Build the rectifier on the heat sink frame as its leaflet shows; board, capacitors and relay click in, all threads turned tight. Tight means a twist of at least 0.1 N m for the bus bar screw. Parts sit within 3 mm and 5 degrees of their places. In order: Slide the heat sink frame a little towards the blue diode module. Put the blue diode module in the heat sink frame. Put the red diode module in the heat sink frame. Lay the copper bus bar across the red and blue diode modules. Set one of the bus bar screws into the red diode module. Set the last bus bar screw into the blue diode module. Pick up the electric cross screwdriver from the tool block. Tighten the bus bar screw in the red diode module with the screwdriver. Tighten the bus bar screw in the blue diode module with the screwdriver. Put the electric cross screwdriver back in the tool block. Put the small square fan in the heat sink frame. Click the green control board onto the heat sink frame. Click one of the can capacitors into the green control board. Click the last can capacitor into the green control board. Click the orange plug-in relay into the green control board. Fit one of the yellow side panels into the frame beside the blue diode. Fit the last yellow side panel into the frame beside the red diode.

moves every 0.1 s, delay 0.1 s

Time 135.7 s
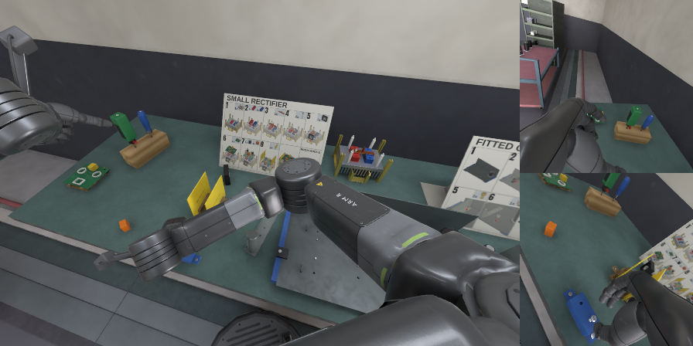C547 R445641311500600500478500598029t515525625i524569625m506569625r490540566l478540559e523587323 L403565349512565575599499484053t515501625i515408626m506457572r490460564l479461558e372560258 E484547

R501514500e498514492
R501513501e498513492
R501511501e498510493
R501507502e497506495
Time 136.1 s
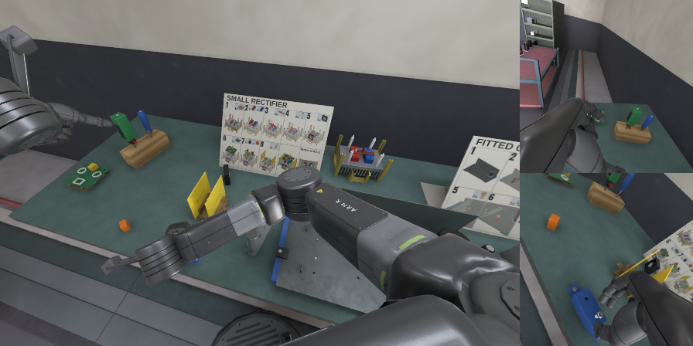C547 R445647311500600500478500597029t515525625i524569625m506569625r490540566l478540559e524592321 L403565349513565575599499484053t515501625i515408626m506457572r490460564l479461558e372560258 E484547

Re496503497
hold
hold
Rt500503500i500497500m500498500
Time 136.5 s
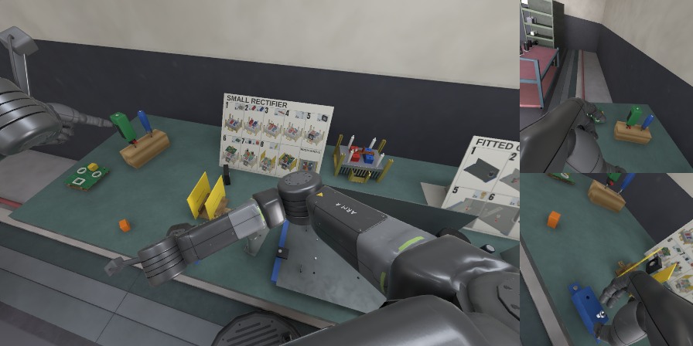C547 R445648311500600500478500597029t515525625i524569625m506569625r490540566l478540559e524594320 L403565349512565575599499484053t515501625i515408626m506457572r490460564l479461558e372560257 E484547

Rt500506500i500495500m500496500
Ri500495500m500496500
Rt500505500i500495500m500496500
Rt500505500i500495500m500496500
Rt500505500i500495500m500496500
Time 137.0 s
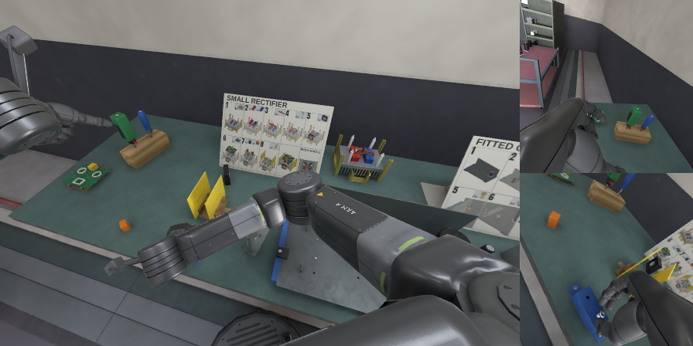C547 R445648311500600500478500597019t515531625i524563625m506565625r490540566l478540559e524594320 L403565349512565575599499484053t515501625i515408626m506457572r490460564l479461558e372560258 E484547

Rt500505500i500494500m500496500
Rt500505500i500494500m500496500
Rt500505500i500494500m500496500
Rt500500499i499494499m500495500
